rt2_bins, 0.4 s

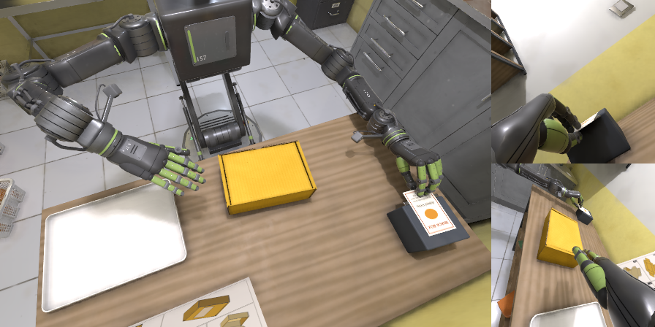R 502 -247 947, 3 4 -100, 55 83 5, 30, tips 56 104 75, 27 143 97, 4 153 102, -18 145 98, -40 124 85. L 759 358 898, 86 -8 -50, -50 5 -86, 2, tips 15 -38 125, 21 -55 126, 4 -55 125, -13 -52 122, -28 -52 109. Base. Camera 791 -144 1447, -43 17 -89, 35 94 1

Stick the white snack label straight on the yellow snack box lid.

0 128 128 128 128 128 128 176 128 128 128 128 128 128 128 128 128 128 128 128 128 128 128 128 128 128 128 128 128 255 128 122 126 127 131 126 128 130 127 128 130 127 128 128 128 128 128 128
